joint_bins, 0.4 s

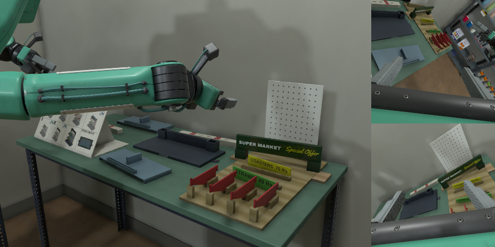R joints -40 6 54 114 106 -52 127, 280 -546 315, 97 11 -24, 1 -92 -39, 110. L joints -35 15 -18 139 52 -58 156, 260 25 322, 31 -86 -41, -71 -50 50, 110. Torso joints 872. Base. Camera -430 -954 478, 79 54 -29, 56 -83 -2

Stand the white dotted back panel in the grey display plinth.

127 126 129 130 129 127 127 255 125 130 129 129 130 130 126 255 128 179 85 110
